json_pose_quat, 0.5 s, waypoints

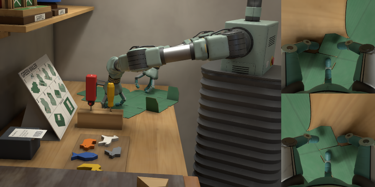R 649 -216 871, 30 26 -92, -79 -47 -39, 52, tips 0 -34 135, 30 17 135, -30 17 135. L 655 129 871, 30 -26 -92, 78 -49 39, 52, tips 0 34 135, 30 -17 135, -29 -17 135. Base. Camera -312 1636 1438, 45 -85 -27, -88 -48 5
{"right": {"position": [0.649, -0.216, 0.871], "rotation": [0.190, -0.855, 0.478, -0.070], "gripper": 0.052, "thumb": [0.000, -0.034, 0.135], "index": [0.030, 0.017, 0.135], "middle": [-0.030, 0.017, 0.135]}, "left": {"position": [0.655, 0.129, 0.871], "rotation": [0.190, 0.860, 0.468, 0.069], "gripper": 0.052, "thumb": [0.000, 0.034, 0.135], "index": [0.030, -0.017, 0.135], "middle": [-0.029, -0.017, 0.135]}, "base": [0.000, 0.000, 0.000]}

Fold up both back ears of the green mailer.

{"right": {"position": [0.649, -0.206, 0.878], "rotation": [0.190, -0.857, 0.474, -0.070], "gripper": 0.053}, "left": {"position": [0.654, 0.118, 0.878], "rotation": [0.190, 0.860, 0.469, 0.071], "gripper": 0.053, "middle": [-0.030, -0.017, 0.135]}}
